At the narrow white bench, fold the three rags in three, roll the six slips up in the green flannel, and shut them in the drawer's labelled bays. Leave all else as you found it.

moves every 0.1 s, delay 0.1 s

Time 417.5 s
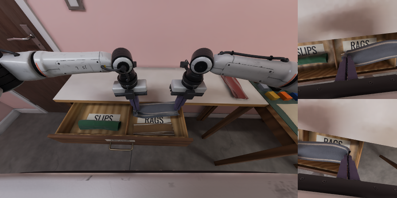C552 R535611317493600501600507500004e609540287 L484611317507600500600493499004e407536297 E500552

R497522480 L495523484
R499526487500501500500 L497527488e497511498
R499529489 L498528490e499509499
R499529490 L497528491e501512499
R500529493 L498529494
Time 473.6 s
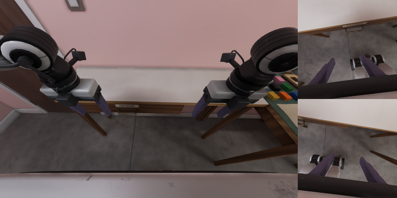C552 R558589299500600507600500497090e628529265 L447589301500600507600500497090e377520269 E500552

hold
hold
hold
hold
hold
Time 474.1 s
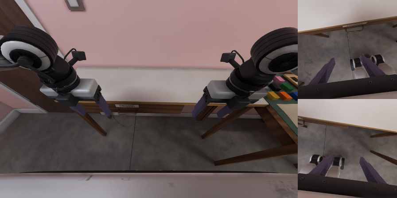C552 R558589299500600507600500497090e628529265 L447589301500600507600500497090e377520269 E500552

done
